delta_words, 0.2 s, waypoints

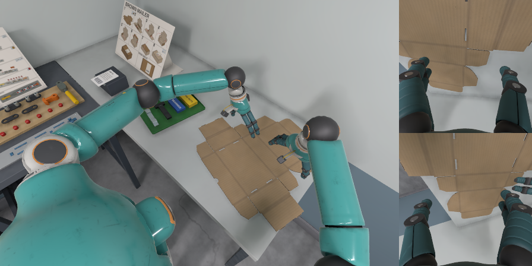R 311 606 363, 9 96 27, -56 -18 81, 126, tips 0 -74 146, 12 72 147, -12 72 147. L 194 665 561, 30 95 -2, -48 17 86, 126, tips 0 75 145, 12 -74 147, -12 -74 147. Base. Camera 759, 2 80 61, 100 -2 0

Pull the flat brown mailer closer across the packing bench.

R right 6 down 25 near 4 tipaway 0 close 4t500505501i500496501m500496501 L right 10 down 45 near 3 tipaway 0 B500500500
